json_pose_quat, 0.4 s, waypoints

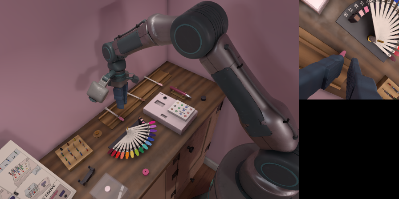R 629 85 112, -14 22 -97, -39 88 25, 11. Camera 112 413 768, 49 -48 -73, -74 -67 -6
{"arm": {"position": [0.629, 0.085, 0.112], "rotation": [0.044, 0.207, -0.970, -0.121], "gripper": 0.011}}

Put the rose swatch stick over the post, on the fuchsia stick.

{"arm": {"position": [0.697, 0.093, 0.064], "rotation": [0.002, 0.033, -0.993, -0.113]}}
